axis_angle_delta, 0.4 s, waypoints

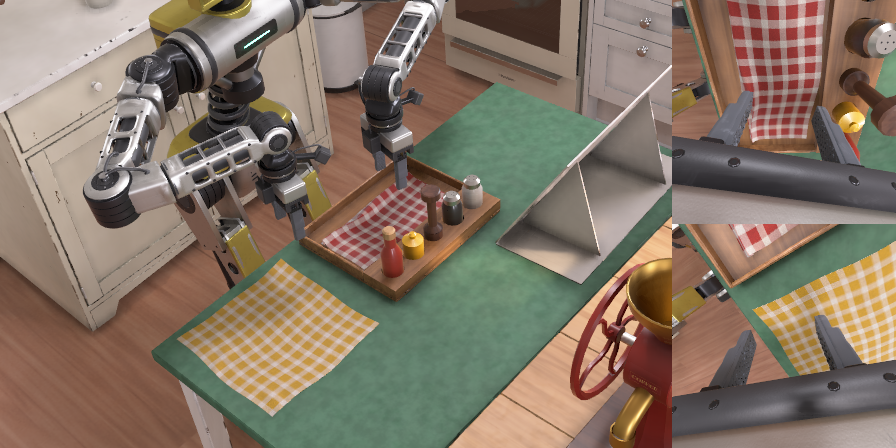R 356 -212 136, 0 -1 -100, 95 -31 1, 64. L 426 4 136, 0 0 -100, 95 -31 0, 64. Base. Camera 1403 -1072 1320, -55 51 -67, 75 65 -12

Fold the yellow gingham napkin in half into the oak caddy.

right rotation: 0.80 0.60 0.01 0.5
left position: -0.1 0.1 0.0; rotation: 0.30 0.46 -0.84 0.6
base: 0.0 0.0 -13.0
